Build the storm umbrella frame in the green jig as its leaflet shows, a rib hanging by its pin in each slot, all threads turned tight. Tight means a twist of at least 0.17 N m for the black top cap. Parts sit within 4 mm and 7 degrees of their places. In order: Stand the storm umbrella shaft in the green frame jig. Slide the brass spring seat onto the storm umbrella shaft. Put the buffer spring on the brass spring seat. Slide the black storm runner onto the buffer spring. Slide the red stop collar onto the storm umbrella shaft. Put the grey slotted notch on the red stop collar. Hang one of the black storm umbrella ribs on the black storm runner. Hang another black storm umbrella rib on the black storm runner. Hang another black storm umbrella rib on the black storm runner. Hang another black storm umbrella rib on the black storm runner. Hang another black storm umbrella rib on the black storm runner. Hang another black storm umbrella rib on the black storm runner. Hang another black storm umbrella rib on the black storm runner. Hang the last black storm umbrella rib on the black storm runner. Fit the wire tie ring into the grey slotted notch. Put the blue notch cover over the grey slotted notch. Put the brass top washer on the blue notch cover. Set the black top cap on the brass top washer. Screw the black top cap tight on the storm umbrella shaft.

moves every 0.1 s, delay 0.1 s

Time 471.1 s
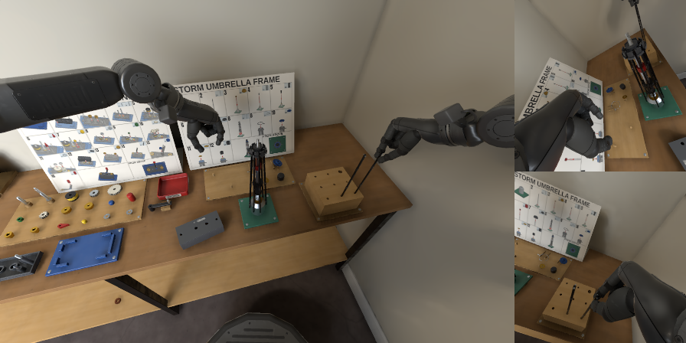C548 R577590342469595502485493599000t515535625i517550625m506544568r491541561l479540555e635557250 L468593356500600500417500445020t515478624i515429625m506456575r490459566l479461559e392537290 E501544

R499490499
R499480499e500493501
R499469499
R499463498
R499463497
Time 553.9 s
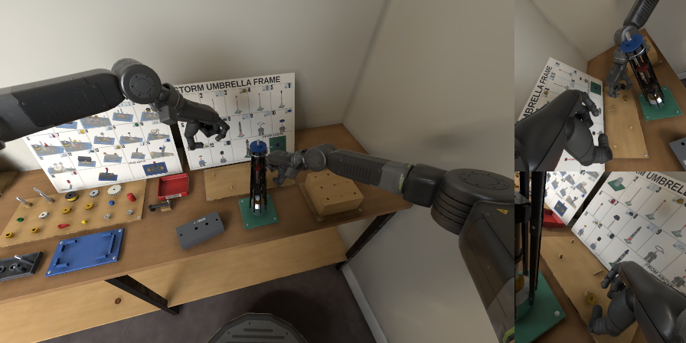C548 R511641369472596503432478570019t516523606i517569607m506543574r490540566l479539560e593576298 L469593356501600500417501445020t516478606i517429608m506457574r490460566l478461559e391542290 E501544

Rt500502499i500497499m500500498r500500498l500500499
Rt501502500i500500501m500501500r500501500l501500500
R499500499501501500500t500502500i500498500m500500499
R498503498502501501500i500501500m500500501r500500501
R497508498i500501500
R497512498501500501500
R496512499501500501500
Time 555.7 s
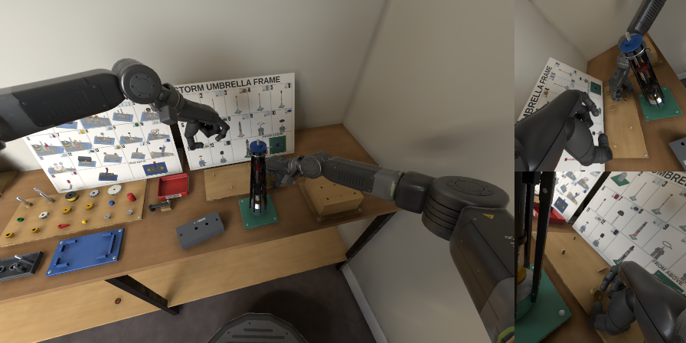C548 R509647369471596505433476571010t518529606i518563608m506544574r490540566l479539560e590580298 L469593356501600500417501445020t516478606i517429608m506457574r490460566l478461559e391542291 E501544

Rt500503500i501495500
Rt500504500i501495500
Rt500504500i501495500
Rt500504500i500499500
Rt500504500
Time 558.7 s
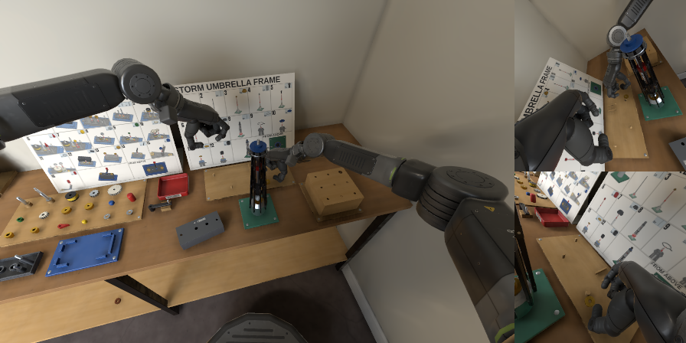C548 R511640369477596484427494568017t517524606i517569607m506544574r490540567l479539560e586577301 L469593356501600500417501445020t516478606i517429608m506457574r490460566l478461559e391542290 E501544

R499504499493497498500
R499504498496498499500
hold
hold
hold
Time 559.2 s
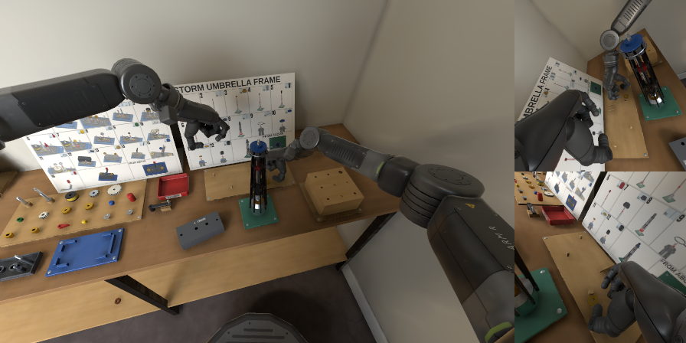C548 R511642368479595477425500566017t517524606i517569607m506544574r490540567l479539560e581578302 L469593356501600500417501445020t516478606i517429608m506457574r490460566l478461559e391542290 E501544

R500502499501503499500
R500505498501505499500
R499508496501509499500
R499510495502511498500e507496499
R499509496502510498500e505493500
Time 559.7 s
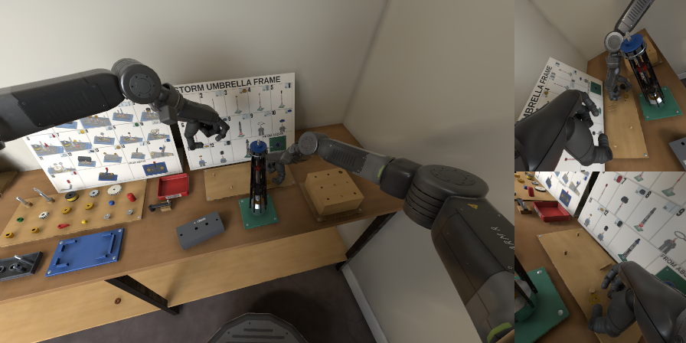C548 R510645368479596480433500574017t517524606i517569607m506544574r490540567l479539560e584577301 L469593356501600500417501445020t516478606i517429608m506457574r490460566l478461559e391542290 E501544

R499506497501507499500e502494501
R499503498501504500500
hold
hold
hold
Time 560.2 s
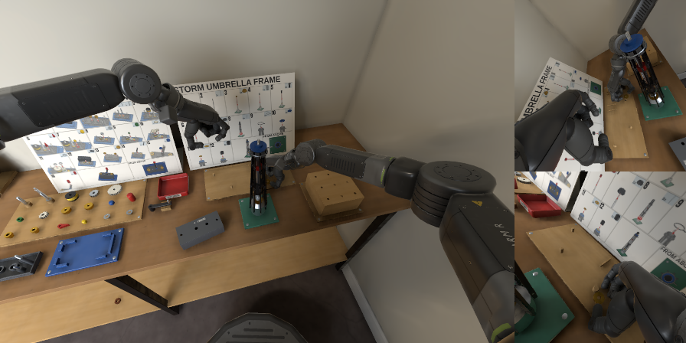C548 R510647367479596483438500578017t517524606i517569607m506544574r490540567l479539560e584575302 L469593356501600500417501445020t516478606i517429608m506457574r490460566l478461559e391542290 E501544

R501499499
R501501499
R501503499
R500503499
R500503498
R500499499
hold
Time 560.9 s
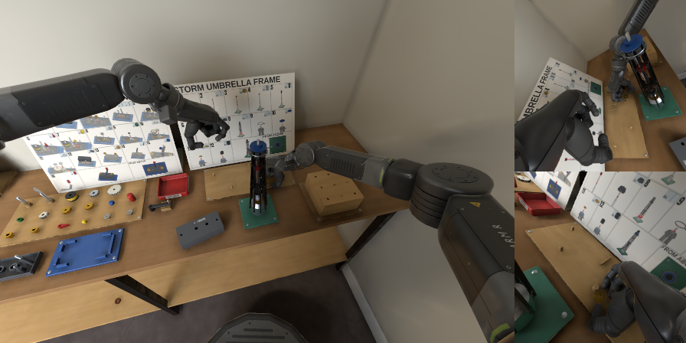C548 R510648367479596483438500578017t517524606i517569607m506544574r490540567l479539560e584576302 L469593356501600500417501445020t516478606i517429608m506457574r490460566l478461559e391542290 E501544

hold
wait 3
R500499498t500502500i500498500
Rt501505500i501495500
hold
Ri501495500
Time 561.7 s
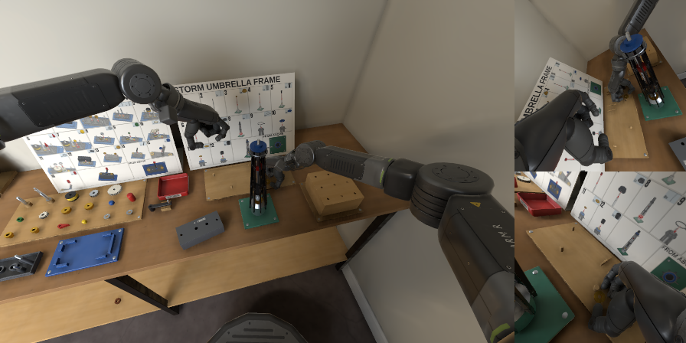C548 R510648367479596483438500578013t517527606i517566608m506544574r490540567l479539560e584576301 L469593356501600500417501445020t516478606i517429608m506457574r490460566l478461559e391542290 E501544

Rt500502500i500495500
Ri500495500
Rt500502500i500495500
Rt500501500i500499500
Rt500501499i500498499m500500499r500500499l500500499
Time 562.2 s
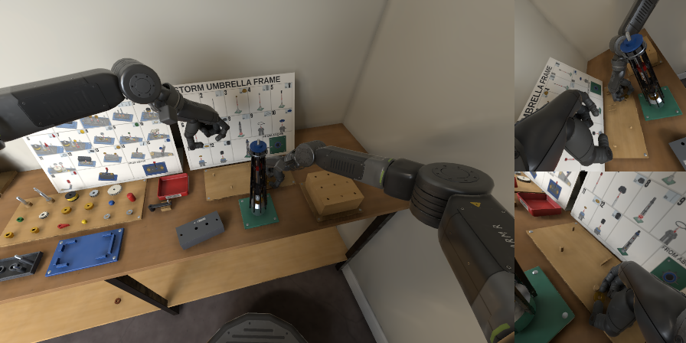C548 R510648367479596483438500578008t518530607i518561608m506544574r490540566l479539560e584576301 L469593356501600500417501445020t516478606i517429608m506457574r490460566l478461559e391542290 E501544

Rt500503499i501497498m500500497r500500497l500500497
R500500499
Rt500504499i501495498m500500497r500500497
Rm500500497r500500497l501501497
Rt500503498m500500497
Rm500500497r500500497
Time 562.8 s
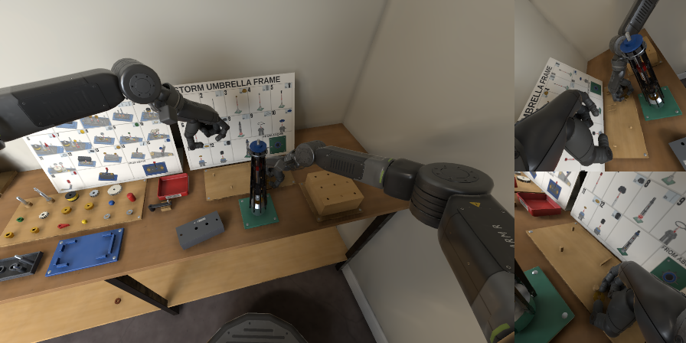C548 R510648367479596483438500578007t518530607i518561608m507544570r490540562l479539556e584576302 L469593356501600500417501445020t516478606i517429608m506457574r490460566l478461559e391542290 E501544

Rm500500497r500500497l500500498
hold
Rm500500497r499501498l500501498
hold
hold
R500499498r500502499
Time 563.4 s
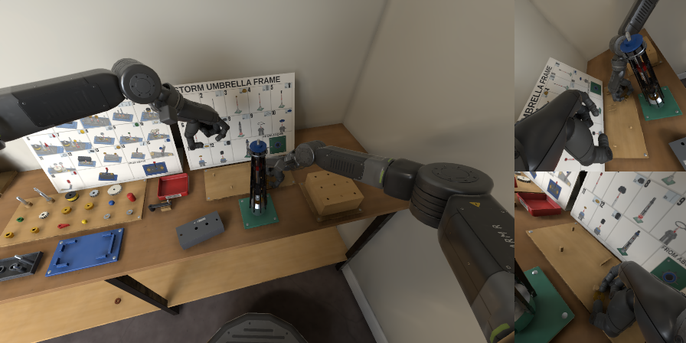C548 R510648367479596483438500578007t518531607i518561608m507544565r490541558l479541552e584576302 L469593356501600500417501445020t516478606i517429608m506457574r490460566l478461559e391542290 E501544

R500496498
R500489498
R501480498
R502469496
R503460494
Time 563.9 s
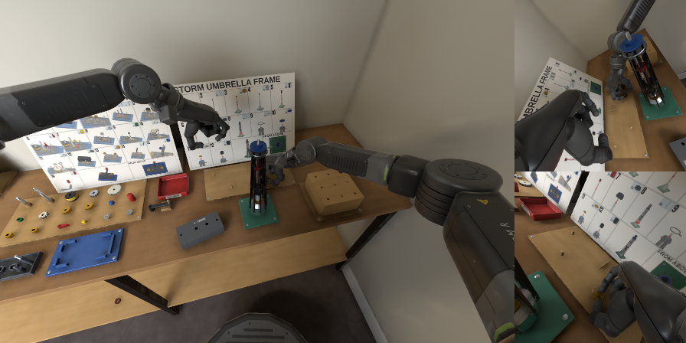C549 R510642366479596483438500578007t518531607i518561609m507544564r490542557l479541552e587572301 L469593356501600500417501445020t516478606i517429608m506457574r490460566l478461559e391542290 E501544

R503452490e515469500
R503447488
R504446487
R504445486
R504445486e514470494
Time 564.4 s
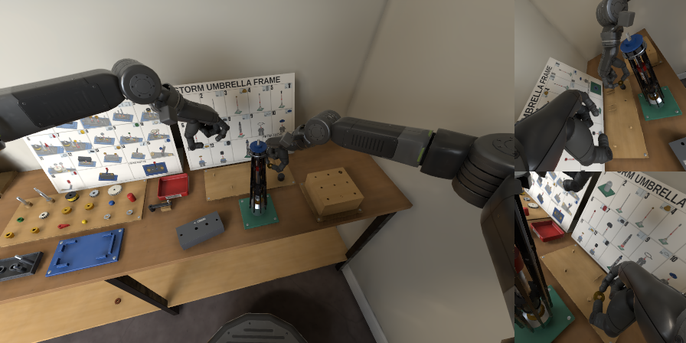C548 R511617361479596484438499578007t518531607i518561609m507544564r490542557l479541552e596557300 L469593356501600500417501445020t516478606i517429608m506457574r490460566l478461559e391542290 E501544

R504445486e512470493
R505445486e510471493
R504445486
R504446486
R503446485
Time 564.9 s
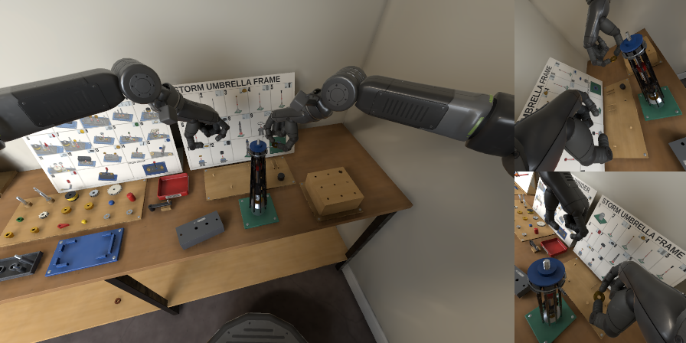C549 R513590355479596484438499578007t518531607i518561609m507544564r490542557l479541552e601543296 L469593356501600500417501445020t516478606i517429608m506457574r490460566l478461559e391542290 E501544

R499451483e502476494
R492458480e499478496
R483470476e495480498
R476483474
R474495475
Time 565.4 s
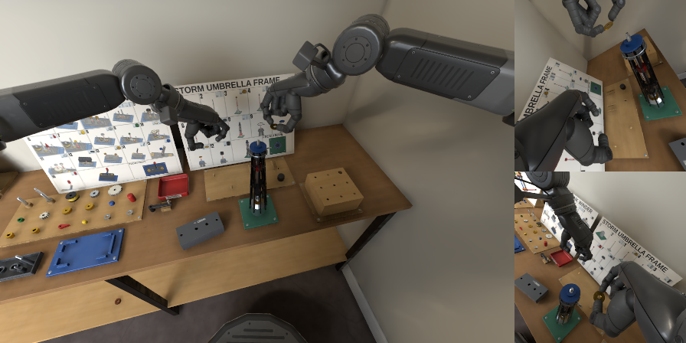C548 R508572345479596484438500578007t518531607i518561609m507544564r490542557l479541552e601533294 L469594356501600500417501445020t516478606i517429608m506457574r490460566l478461559e391542291 E501544

R477502479
R485506486
R492505492
hold
R500500498
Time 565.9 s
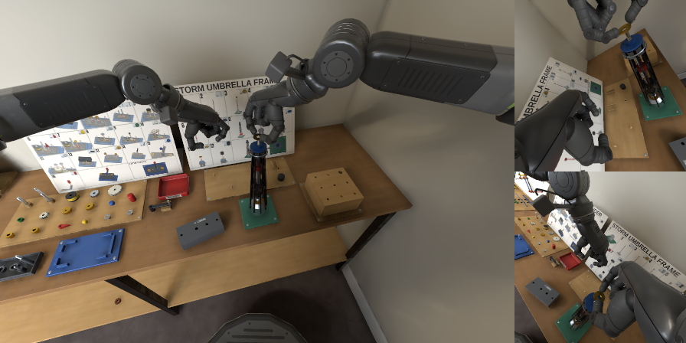C548 R501574339479596483438500578007t518531607i518561609m507544564r490542557l479541552e598531295 L469594356501600500417501445020t516478606i517429608m506457574r490460566l478461559e391542291 E501544

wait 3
R501500499501500500500
R501500499502500500500
R502501498503500499500
R502502498t498503499i501494497
R501503498502500500500
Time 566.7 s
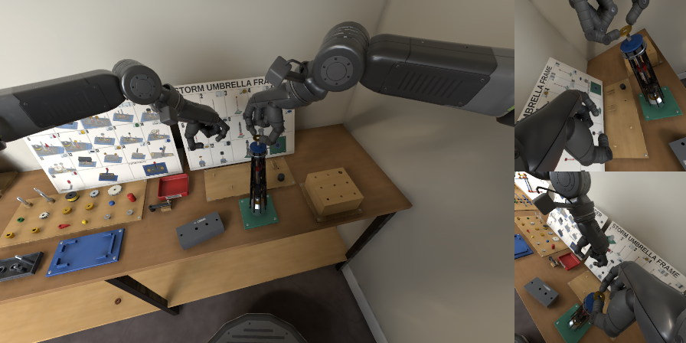C548 R501575339479597486438498578007t518531607i518561609m507544564r490542557l479541552e599531294 L469594356501600500417501445020t516478606i517429608m506457574r490460566l478461559e391542291 E501544

R501504499
R501505499
R500505499
R500504499
R500503499
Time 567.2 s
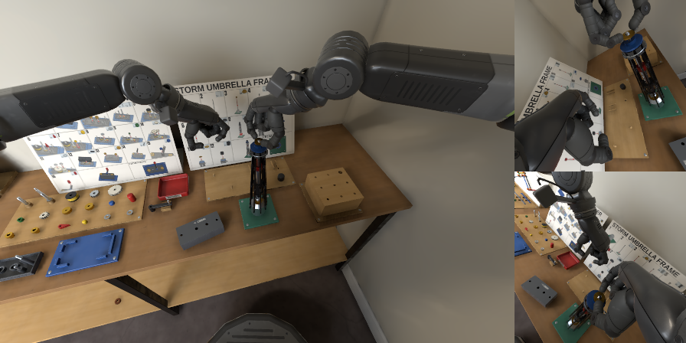C548 R501577339479597487438497578007t516530608i518561608m507544564r490542557l479541552e599533295 L469594356501600500417501445020t516478606i517429608m506457574r490460566l478461559e391542291 E501544

R500503499
Rt500502499i500497499
Rt500500501i500499500
Rt500499500i500501500
Rt500498500i500502500
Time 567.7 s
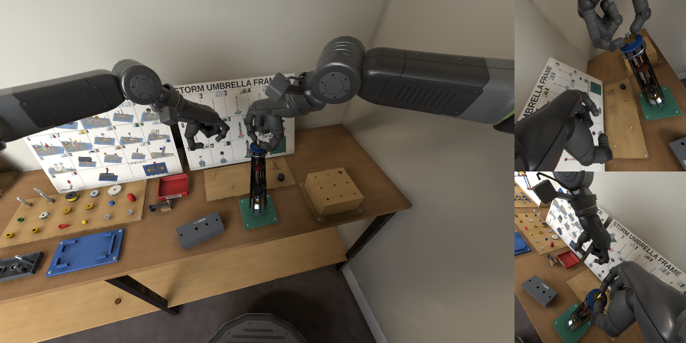C548 R501579339479597487438497578007t516530608i518561608m507544564r490542557l479541552e599533295 L469594356501600500417501445020t516478606i517429608m506457574r490460566l478461559e391542291 E501544

Rt500497501i500503500
Rt500495500i499507500m500500503r500500502l500499502
Rt500495500i499507499m500500506r500498503l500499504
Rt500497499m500500506r500497504l500499503
Rt501499499m500500506r500499503
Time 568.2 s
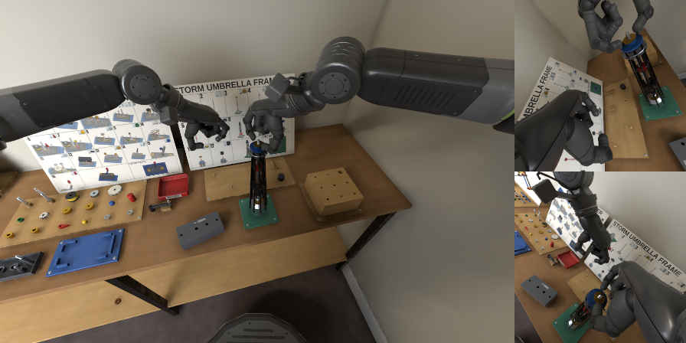C548 R501579339479597487438497578016t517525608i517568608m507544569r490541560l478540555e599533295 L469594356501600500417501445020t516478606i517429608m506457574r490460566l478461559e391542291 E501544

Rt500500499r500500502l500500502
R501499499m500500503r500500502
Rr500500502
Rr500500502l500500502
Rr500500502
Rr500500502
Rl501500501
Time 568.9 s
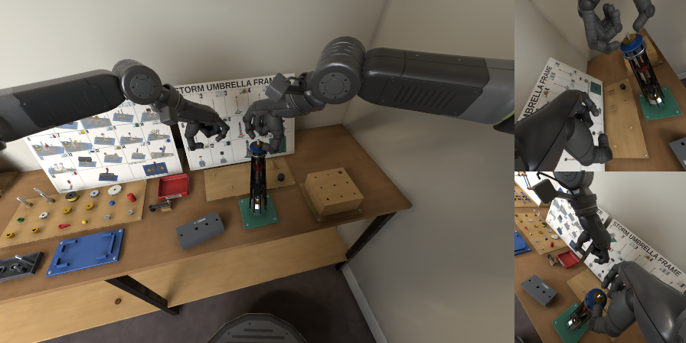C548 R501579339479597487438497578017t517524607i517570607m507544574r490540565l478540559e599533295 L469594356501600500417501445020t516478606i517429608m506457574r490460566l478461559e391542291 E501544

Rr500500501 Lt501502504i500496506m500500504
Lt502509513i501486515m499496521
Rl500499501 Lt500521517i502473516m498475542
Lt498526513i503474510m499452544
Lt499524505i505482502m501443529
Lt499514500i505493499
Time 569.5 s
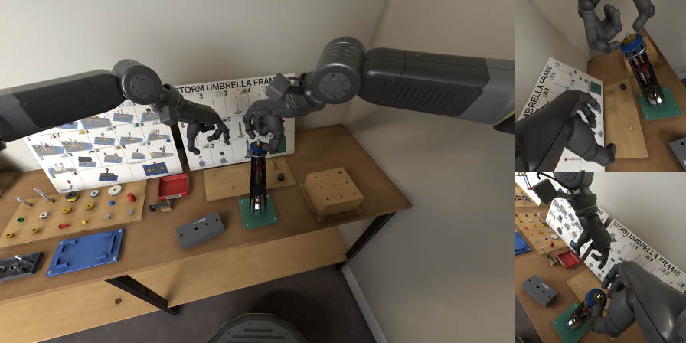C548 R501579339479597487438497578017t517524607i517570607m507544574r490540566l479539560e599533295 L469594356501600500417501445074t516501624i519399625m504424621r490460566l478461559e391542291 E501544

Lt499506499i504497499
Lt499503499m501493499
Lm500497500
hold
L501499499t500494501i500502500m500504500
